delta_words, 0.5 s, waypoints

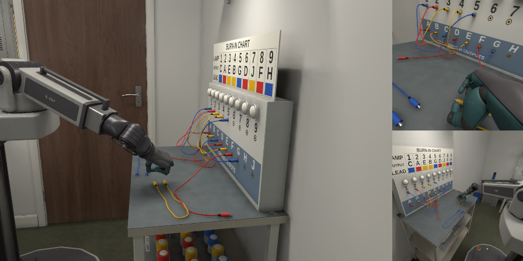R -136 421 1049, -16 90 40, 94 2 33, 7, tips 17 29 104, 18 67 105, 6 36 86, -8 31 78, -18 32 71. Base. Camera 469, 1 23 97, 100 -2 0

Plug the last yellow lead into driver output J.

R left 11 down 37 near 26 ccw 3 tipright 1 close 1i500500501m500500500r500500499l500501500 B500500500
